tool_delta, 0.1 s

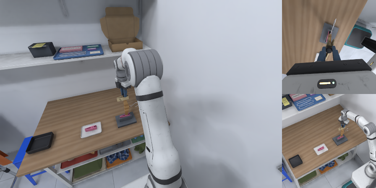R -121 488 628, 0 100 0, 71 0 -71, 21. Base. Camera 768, 0 61 79, 100 0 0

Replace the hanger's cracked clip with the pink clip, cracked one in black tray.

R500500500500500441480
